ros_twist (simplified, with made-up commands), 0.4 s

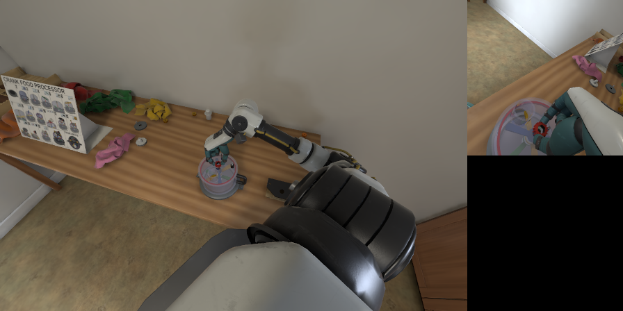R 366 -272 145, -17 11 -98, 67 74 -3, 9, tips 15 29 124, 15 61 125, 7 46 63, -10 43 56, -22 42 51. Base. Head -43 53. Camera 45 -56 690, 44 -41 -80, -68 -73 0

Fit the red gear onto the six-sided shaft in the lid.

twist: {linear: {x: 0.009, y: 0.002, z: -0.019}, angular: {x: -0.04, y: 0.01, z: 0.01}}
gripper: {position: 0.000}
thumb: {thumb_x: 0.000, thumb_y: 0.000, thumb_z: 0.000}
index: {index_x: -0.001, index_y: 0.003, index_z: 0.002}
middle: {middle_x: 0.000, middle_y: 0.000, middle_z: 0.000}
ring: {ring_x: 0.000, ring_y: 0.000, ring_z: 0.000}
little: {little_x: 0.000, little_y: 0.000, little_z: 0.000}
cmd_vel: {linear: {x: 0.000, y: 0.000}, angular: {z: 0.000}}
head: {pan: 0.00, tilt: 0.00}
